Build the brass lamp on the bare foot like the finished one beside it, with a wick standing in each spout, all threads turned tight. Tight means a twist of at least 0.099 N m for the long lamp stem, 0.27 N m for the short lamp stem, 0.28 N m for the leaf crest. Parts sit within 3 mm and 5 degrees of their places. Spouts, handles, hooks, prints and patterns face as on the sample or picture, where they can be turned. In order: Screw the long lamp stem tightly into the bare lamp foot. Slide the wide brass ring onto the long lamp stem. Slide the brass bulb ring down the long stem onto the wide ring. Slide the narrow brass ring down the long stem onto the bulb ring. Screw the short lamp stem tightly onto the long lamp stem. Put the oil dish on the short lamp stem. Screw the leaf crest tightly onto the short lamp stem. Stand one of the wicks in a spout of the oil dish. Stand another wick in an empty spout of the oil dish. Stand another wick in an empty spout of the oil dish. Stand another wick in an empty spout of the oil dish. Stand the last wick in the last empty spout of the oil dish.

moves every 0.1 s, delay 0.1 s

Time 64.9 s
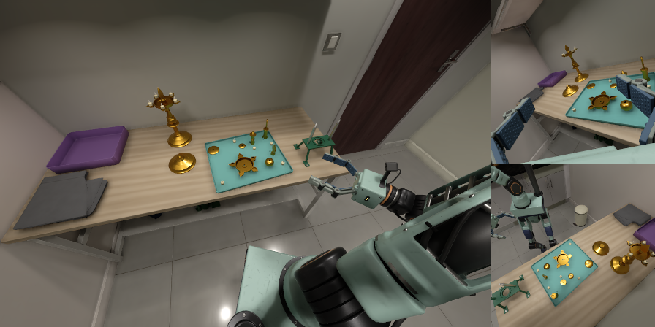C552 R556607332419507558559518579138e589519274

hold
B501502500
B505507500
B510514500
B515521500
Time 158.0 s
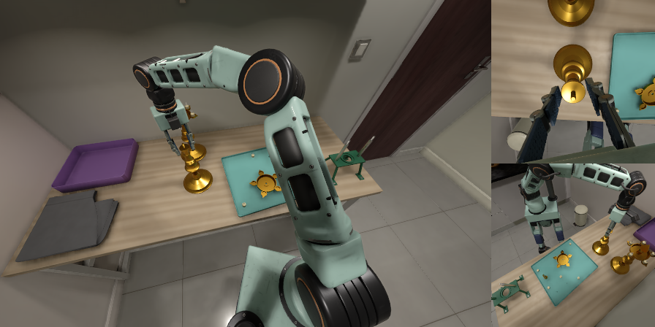C552 R435618362500600500585500552047e508535316

R500500500500500500460
R500500500500500500460
R500500500500500500460
R500500499500500501461
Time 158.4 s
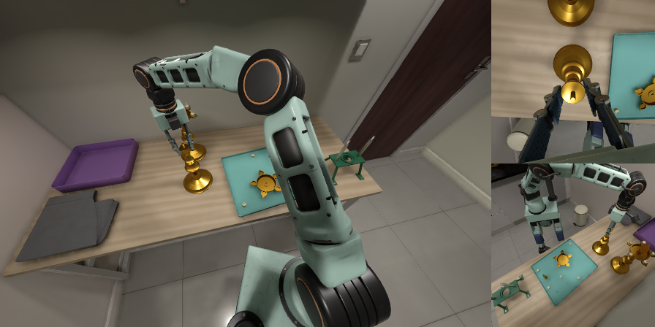C552 R435618362500600499585500552038e508535316

hold
R499500500500500500500
hold
hold
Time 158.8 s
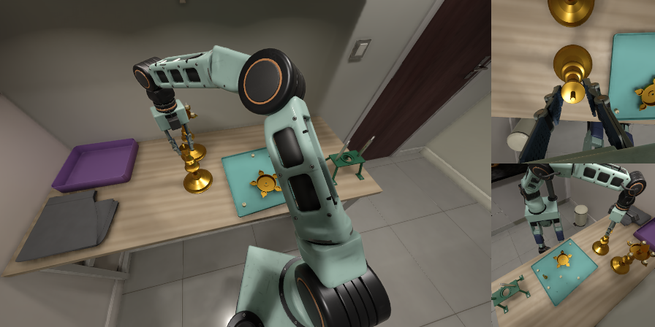C552 R435618362500600500585500552038e508534316

R500500499500513500500
R500500499500529500500
R500500500500541500500
R500500500500550500500
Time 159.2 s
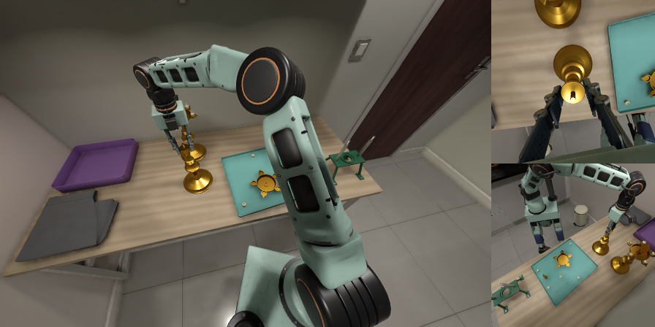C552 R435618362500600500598500518038e507533314

R500500500500555500500
R500500499500555500500
R500500499500556500500
R500500500500556500500
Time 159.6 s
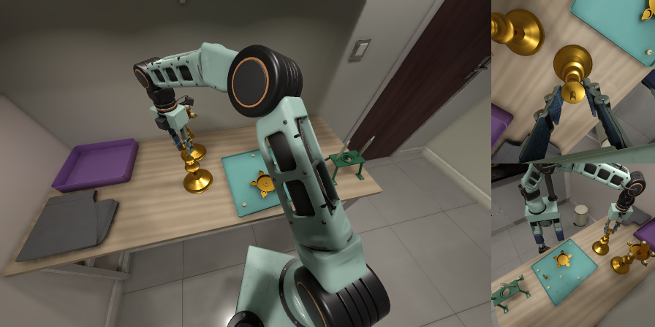C552 R434618362500600499580500440038e504531310

R501500500500555500500
R501500499500554499500
R501500499500556499500
R501500499500555499500
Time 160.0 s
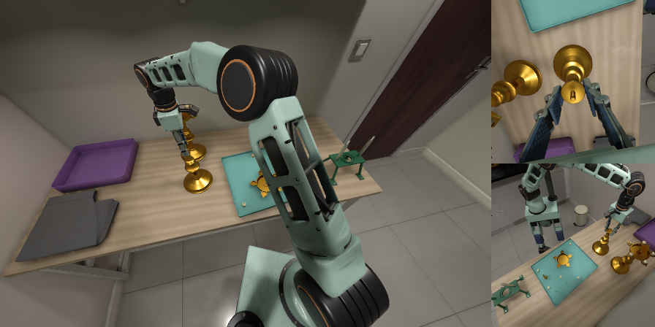C552 R434618362499600499510499400038e500529307

R501500499500555499500
R501500499500555499500
R501500499500555499500
R501500499500555499500
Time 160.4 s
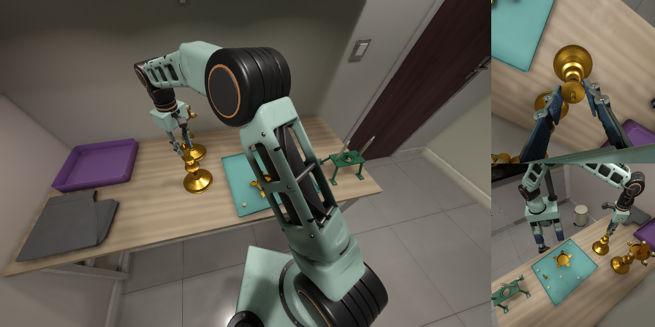C552 R434618362499600499433499426038e497528303

R501500499500555499500
R501500499500556499500
R501500499500555499500
R501501498500554499500
